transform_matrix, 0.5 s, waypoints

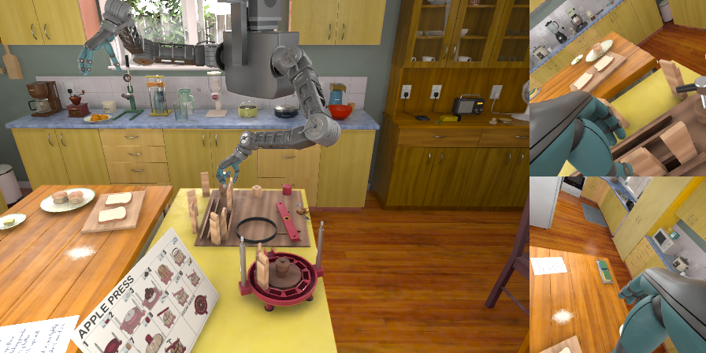R 602 -198 1525, 0 0 -100, 100 0 0, 96, tips 15 -12 123, 21 106 124, 4 106 125, -13 107 122. L 252 53 1035, -1 1 -100, -66 75 1, 31, tips 15 -24 124, 24 -70 125, 7 -70 125, -10 -41 66. Base. Camera 1124 1054 1692, -67 -60 -44, -67 74 0
right matrix: 0.000 1.000 0.000 0.602 1.000 0.000 -0.001 -0.198 -0.001 0.000 -1.000 1.525; gripper: 0.096; thumb: 0.015 -0.012 0.123; index: 0.021 0.106 0.124; middle: 0.004 0.106 0.125; ring: -0.013 0.107 0.122
left matrix: -0.750 -0.661 -0.005 0.252 -0.661 0.750 0.006 0.053 0.000 0.008 -1.000 1.035; gripper: 0.031; thumb: 0.015 -0.024 0.124; index: 0.024 -0.070 0.125; middle: 0.007 -0.070 0.125; ring: -0.010 -0.041 0.066
base: 0.000 0.000 0.000

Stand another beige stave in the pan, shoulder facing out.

right matrix: -0.001 1.000 0.000 0.602 1.000 0.001 0.000 -0.198 0.000 0.000 -1.000 1.525
left matrix: -0.756 -0.654 -0.006 0.249 -0.654 0.756 0.006 0.048 0.000 0.008 -1.000 1.025; thumb: 0.015 -0.023 0.124
